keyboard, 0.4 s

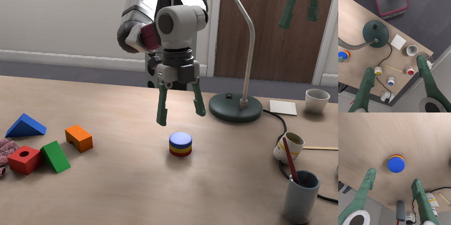R 36 431 716, 9 98 -20, 89 1 45, 87. L 331 259 901, 0 100 0, 80 0 60, 100. Camera 533, 1 51 86, 100 -2 0

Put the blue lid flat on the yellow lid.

R> r45 z12
